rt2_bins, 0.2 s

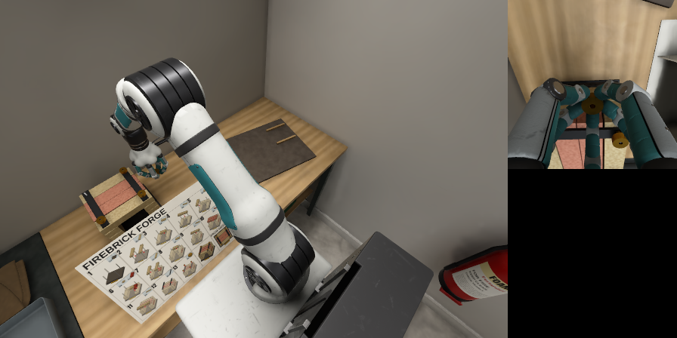R 642 31 186, 0 0 -100, -55 84 0, 21, tips 0 -19 146, 17 -6 146, 11 15 146, -10 14 146, -17 -6 146. Base. Camera -4 135 900, 43 -43 -79, -70 -71 0

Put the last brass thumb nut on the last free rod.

0 142 159 135 128 128 166 246 128 128 128 128 128 128 128 128 128 128 128 128 128 128 128 128 128 128
